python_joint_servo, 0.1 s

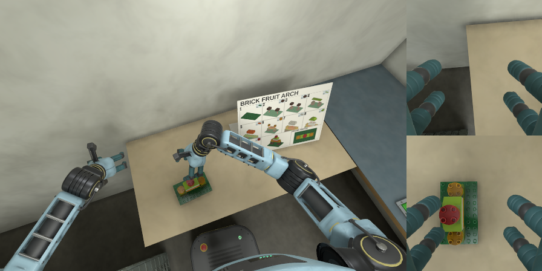R joints 51 6 -53 87 -116 90 -129, 446 100 977, -9 46 -88, 98 19 0, 64, tips 19 -40 131, 19 40 131, -19 40 131, -19 -40 131. L joints 66 83 -71 118 -116 59 -50, 523 361 1018, 57 0 -82, 0 -100 0, 63, tips 19 40 131, 19 -40 131, -19 -40 131, -19 40 131. Torso joints 746. Base. Camera 205 72 1708, 44 -8 -89, -24 -97 -3
right.servo_j([0.894, 0.098, -0.930, 1.510, -2.027, 1.577, -2.245])
right.gripper.move(0.064)
right.move_thumb(0.019, -0.040, 0.131)
right.move_index(0.019, 0.040, 0.131)
right.move_middle(-0.019, 0.040, 0.131)
right.move_ring(-0.019, -0.040, 0.131)
left.servo_j([1.154, 1.457, -1.240, 2.053, -2.027, 1.026, -0.869])
left.gripper.move(0.063)
left.move_thumb(0.019, 0.040, 0.131)
left.move_index(0.019, -0.040, 0.131)
left.move_middle(-0.019, -0.040, 0.131)
left.move_ring(-0.019, 0.040, 0.131)
torso.move(0.746)
base.move(0.000, 0.000, 0.000)

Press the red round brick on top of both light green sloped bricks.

right.servo_j([0.931, 0.182, -0.860, 1.590, -1.945, 1.665, -2.242])
left.gripper.move(0.064)
